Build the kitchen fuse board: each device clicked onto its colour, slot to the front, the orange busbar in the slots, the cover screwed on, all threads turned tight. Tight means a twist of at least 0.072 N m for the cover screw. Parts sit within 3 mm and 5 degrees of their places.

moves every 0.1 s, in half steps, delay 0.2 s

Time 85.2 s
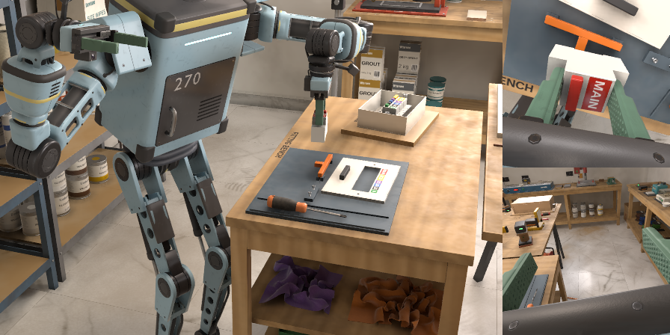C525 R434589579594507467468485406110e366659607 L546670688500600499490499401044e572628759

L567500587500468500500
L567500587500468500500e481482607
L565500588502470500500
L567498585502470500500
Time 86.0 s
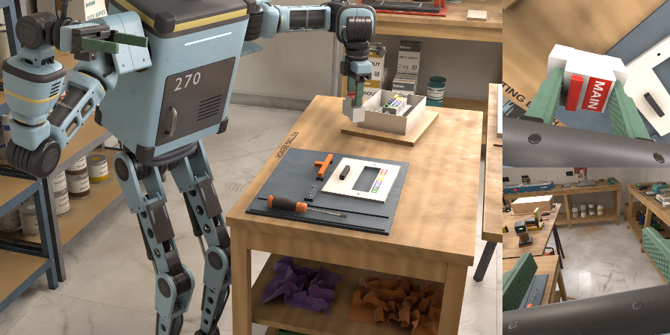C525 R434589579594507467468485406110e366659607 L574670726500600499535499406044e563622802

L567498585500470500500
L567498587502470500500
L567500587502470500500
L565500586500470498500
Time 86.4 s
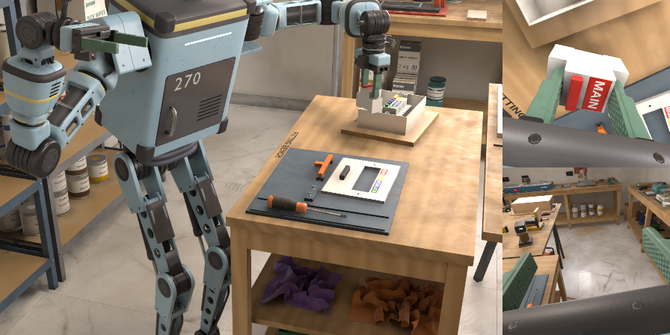C525 R434589579594507467468485406110e366659607 L589670745499600500555500417044e555619814

L567498587500470498500
L567498587500470500500
L567498587500470500500
L567500585502470500500
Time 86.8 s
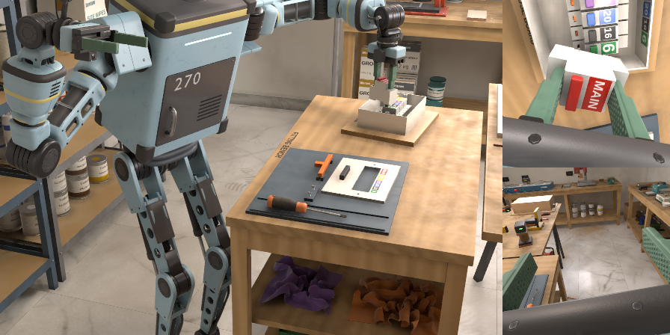C525 R434589580594507467468485406110e366659607 L601670762500600499570499429044e550617820

L564502584502470500500
L555516571500474500500
L544536556500480500500
L523560530
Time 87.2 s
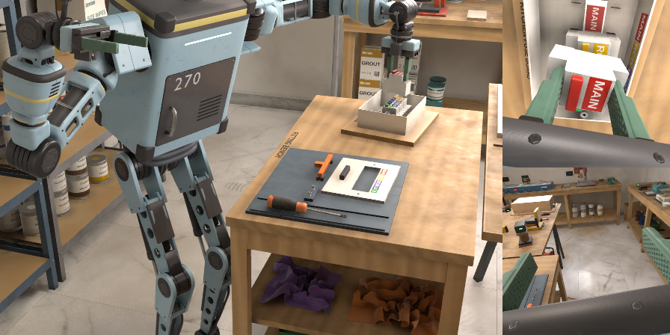C525 R434589579594507467468485406110e366659607 L615670780500600499585500447044e549617820

L508574508502496498500
L500566498
L499546496500500500500
L500522498
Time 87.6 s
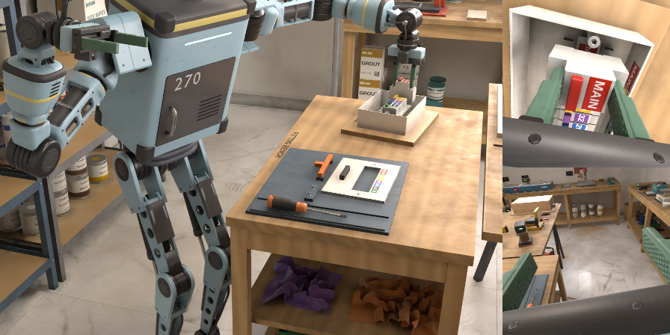C525 R434589579594507467468485406110e366659607 L619684786500600500588500453044e550619819

hold
hold
hold
hold
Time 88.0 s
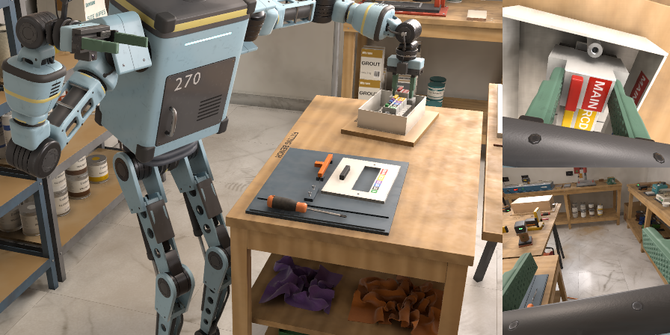C525 R434589579594507467468485406110e366659607 L619688786500600500588500453044e551619818

L499506496
L496514493
L496518493
L499518496
L500518500
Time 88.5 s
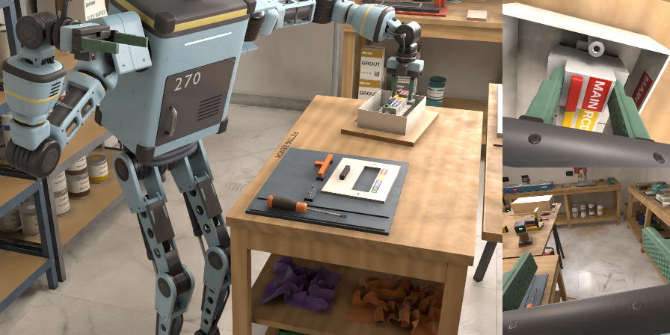C525 R434589579594507467468485406110e366659607 L619691785500600500588500453044e551620818

L500520500
L500528500
L500536500500502502500
hold
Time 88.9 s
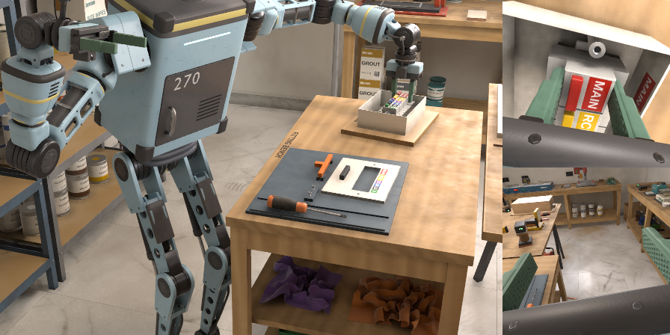C525 R433589579594507467468485406110e366659607 L619692785501600500588499453044e552620818

hold
L500520500
L500508500
L500498500
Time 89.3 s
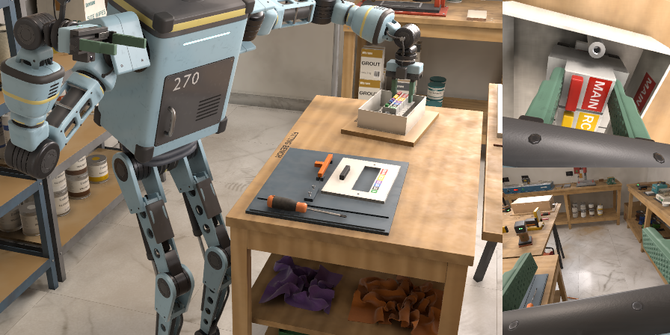C525 R433590579594507467468485406110e366660607 L619692785501600500588499453044e552620818

L500492500
hold
hold
hold
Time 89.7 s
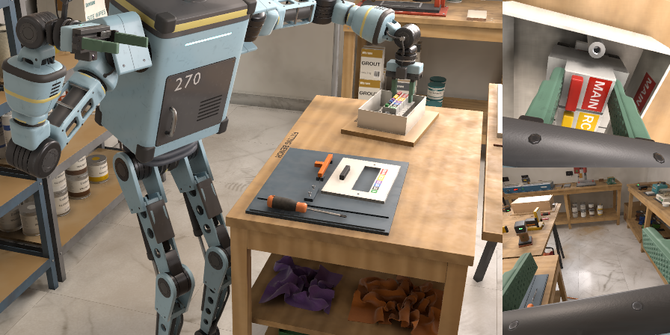C525 R434589580594507467468485406110e366659607 L619692785501600500588499453044e551620818

hold
L500492500500502502513
hold
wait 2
L498490500
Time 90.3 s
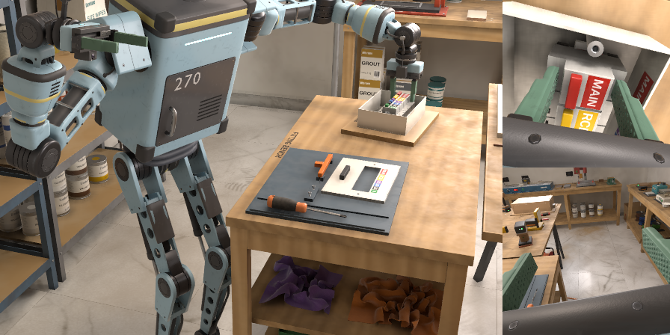C525 R434589579594507467468485406110e366659607 L619690785501600500588499452057e551620818

L498470500
L494446493500502498500
L487432480497508497500
L474442457496516493497
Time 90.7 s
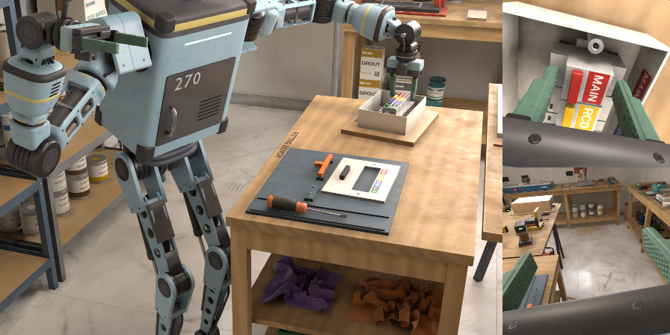C525 R434589579594507467468485406110e366659607 L619684784501600500587499452057e550618819

L457470430497524486500
L447492414498530482497e485496516
L442500409498532482500e492502510
L444500408498532482500e498504502
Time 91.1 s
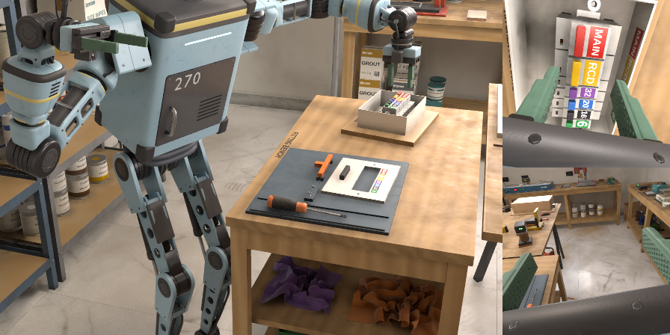C525 R434589580594507467468485406110e366659607 L612676773508600497580492440051e547616822

L446498408497532480500
L444504408500532482495
L442500409500532482500
L444498408502530481500
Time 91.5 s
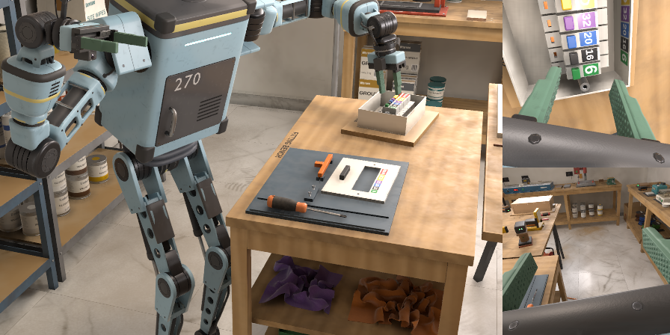C525 R434589579594507467468485406110e366659607 L599677751523597493559480421046e548617821

L444498408503530479500
L444498408503530479496
L444498410505530478500e544524441
L443498411507530478497
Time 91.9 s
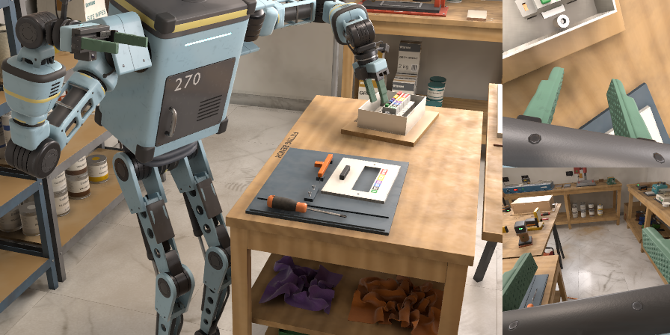C525 R434589579594507467468485406110e366659607 L588676733534593489539475411042e555621813

L443496411507530478500
L439500413508528480500
L438500418509528477500
L433498421511528477496e533530386
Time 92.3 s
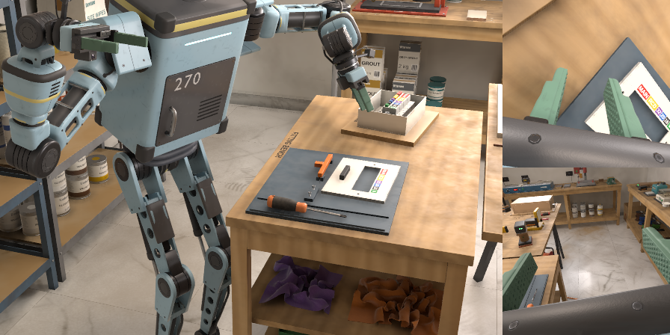C525 R434589579594507467468485406110e366659607 L575676712547587484511476404039e565628795

L428496426511526477500e525526377
L423496432511526477497e518514371
L416500439511524477500e511492362
L414510446513524476500e501472352
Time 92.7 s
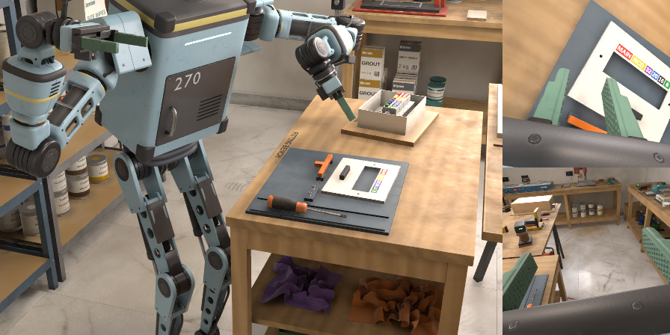C525 R434589579594507467468485406110e366659607 L561675697557580481491483402032e571634770

L417528453513522476500e486468351
L432550462512518481497e476474368
L453572474508512488500e472482398
L476574487505506495500e476486432
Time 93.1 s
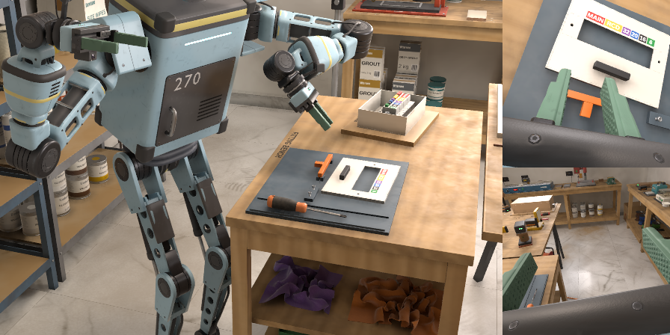C525 R434589579594507467468485406110e366659607 L544679686566571478472496404029e569628738

L491558498e484488458
L498534500e493490479
hold
hold
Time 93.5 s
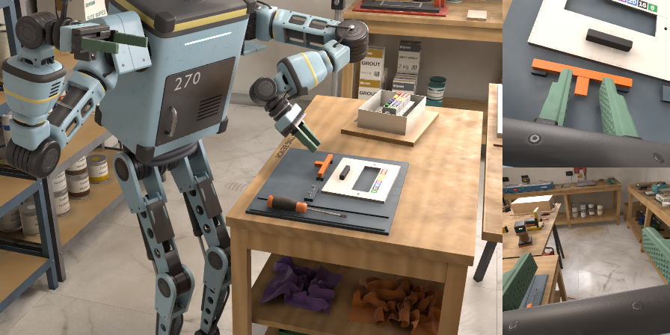C525 R434589579594507467468485406110e366659607 L539692683569569477468500405029e565626728

hold
hold
L502514498
L503528497
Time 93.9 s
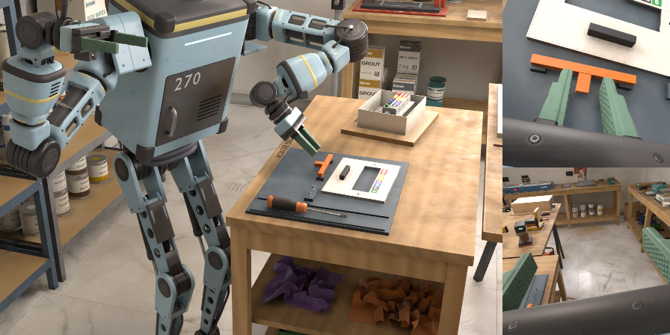C525 R434589579594507467468485406110e366659607 L539693683568569477468500405029e565625728

L507536496500498500500
L509538496
L507534496
L506526499
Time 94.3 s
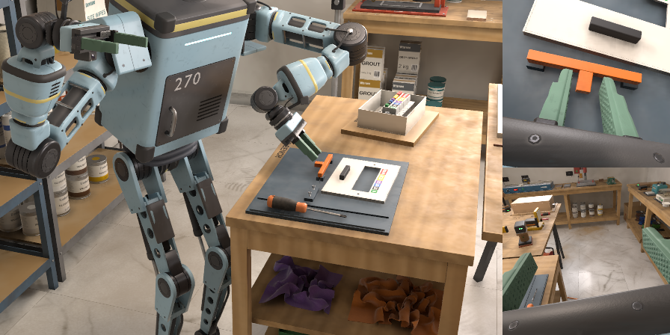C525 R434589579594507467468485406110e366659607 L541700682569569478469500405029e565630728

L504514499
hold
hold
L498500500500500500471
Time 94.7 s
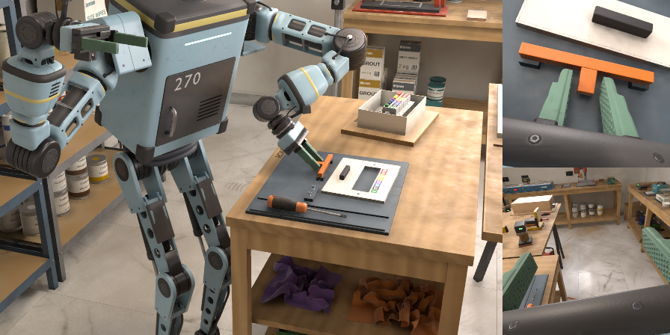C525 R434589579594507467468485406110e366659607 L542704682569569478469500405029e564632728

hold
hold
hold
hold
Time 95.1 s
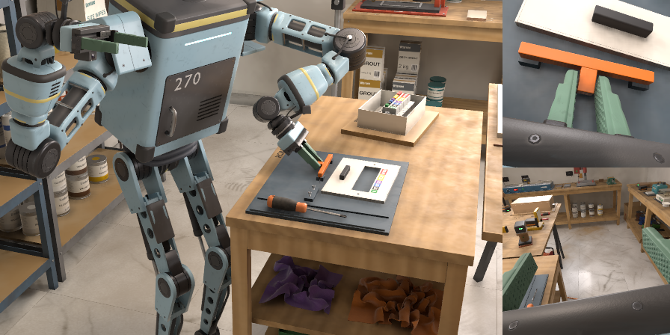C525 R434589579594507467468485406110e366659607 L541704682569569478469500405015e564632728

hold
L500478500e504480501
L500454500e507464505
L502426500e510450510
L507412505e515442521
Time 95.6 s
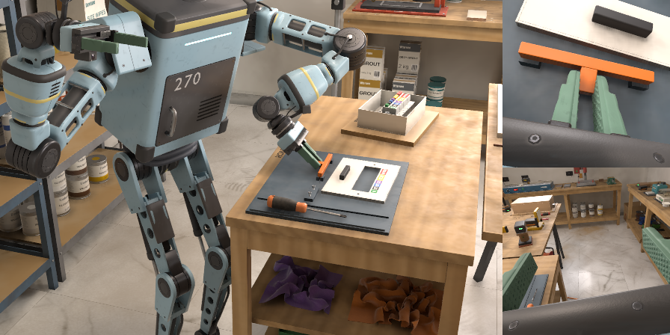C525 R434589579594507467468485406110e366659607 L541699682569569477469499405015e565628728

L530410516502502500500e523434548
L554424529e529436582
L575456540500504500500e527456609
L588482545e525470628
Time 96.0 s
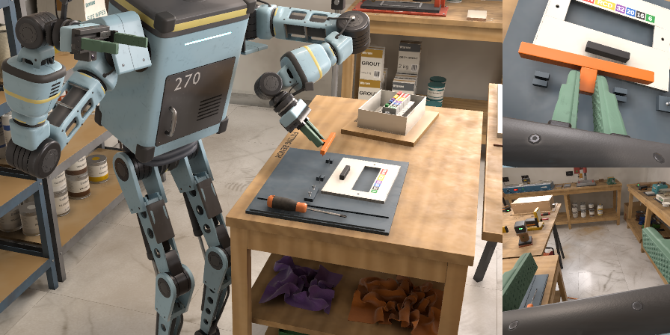C525 R434589579594507467468485406110e366660607 L546683684568570477468500405015e569615738

L594500550500504500500e517484636
L596498550500504500500e502488633
L594498552500504500500e492496633
L591500555500504500500e481514634
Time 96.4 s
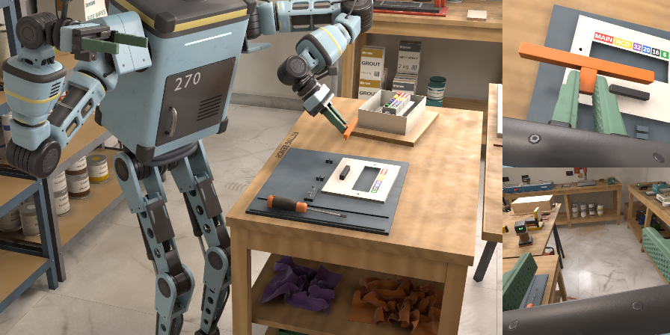C525 R434589579594507467468485406110e366659607 L567679696567570475465500406015e572611766

L584502563500504500500e470534636
L578498572500504498500e457538633
L566500581500506498500
L557498589500506498500
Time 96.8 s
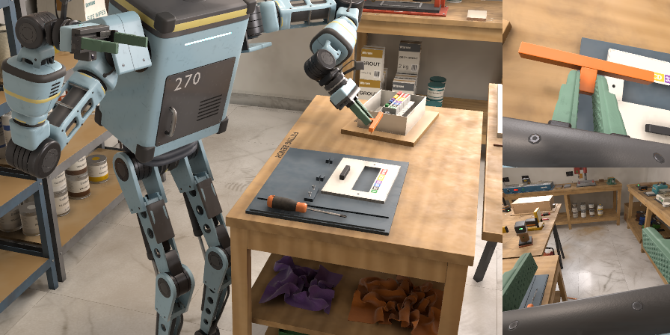C525 R434589579594507467468485406110e366659607 L585679709566570473462500407015e566616795

L543498597500504498500
L532500602500504500500
L520500604500504500500
L514500606500504500500
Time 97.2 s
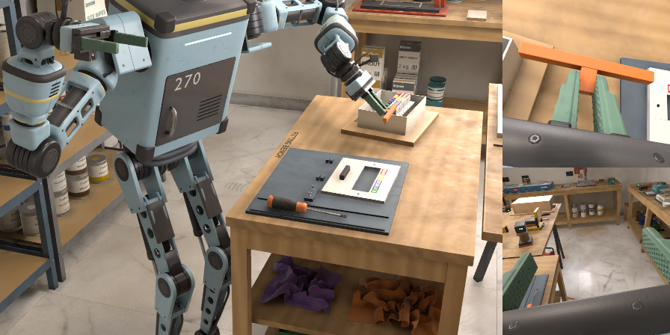C525 R434589579594507467468485406110e366659607 L594679727565570471459500409015e549622820

L510500606500504498500e386526577
L510500606500504498500e388518565
L512500604500504500500e402502547
L512502606500504500500e412484537
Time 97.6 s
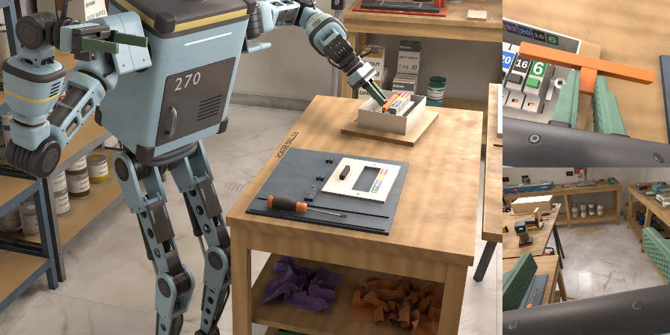C525 R434589579594507467468485406110e366659607 L597679750565569468456500410015e525627837

L509512594502504500500e430478526
L508520580502504500500e452480515
L505528548
L503530520
